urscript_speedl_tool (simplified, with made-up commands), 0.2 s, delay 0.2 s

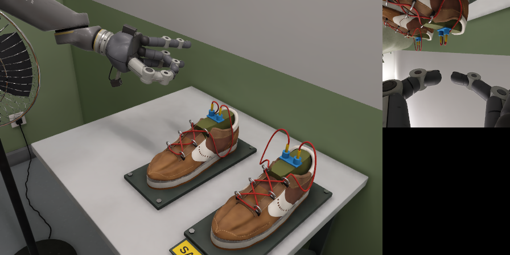R -30 331 764, 93 30 -22, 23 1 97, 15, tips 0 -20 158, 30 124 157, 0 18 160, -30 125 157. Camera 551, 1 54 84, 100 -3 0

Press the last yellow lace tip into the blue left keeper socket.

speedl(in_tool([-0.004, 0.001, -0.008, 0.00, 0.07, -0.03]), a=5)
rq_move(230)
set_thumb([0.000, 0.000, 0.000])
set_index([0.000, 0.000, 0.000])
set_middle([0.000, 0.000, 0.000])
set_ring([0.000, 0.000, 0.000])
